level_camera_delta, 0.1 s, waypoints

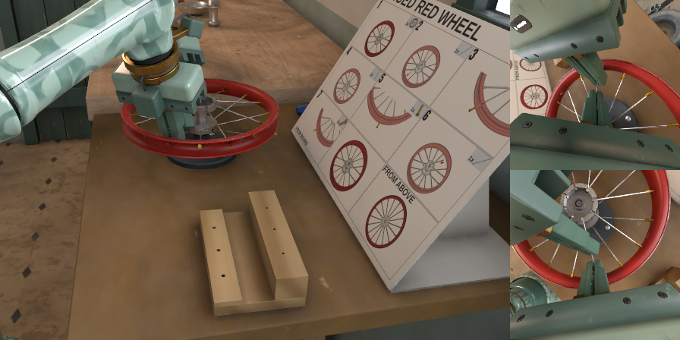R -106 331 667, 11 94 33, 95 -1 -32, 2. L -96 325 701, 31 75 -58, -72 59 37, 0. Base. Camera 406, 2 50 87, 100 -3 0

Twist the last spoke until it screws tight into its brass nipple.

R499500498500500500499 L501501499495503488510 B500500500
